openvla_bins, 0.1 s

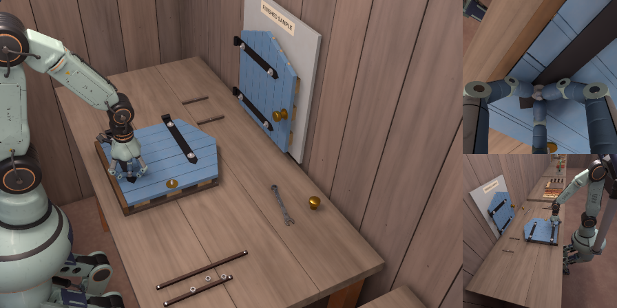R -322 64 1486, -2 76 65, 79 -38 47, 14, tips 0 -17 133, 10 6 132, -14 8 134. Base. Camera 1070, 2 -76 -65

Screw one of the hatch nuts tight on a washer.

128 128 128 128 128 128 1 128 128 128 128 128 128 128 128 128 128 128 128
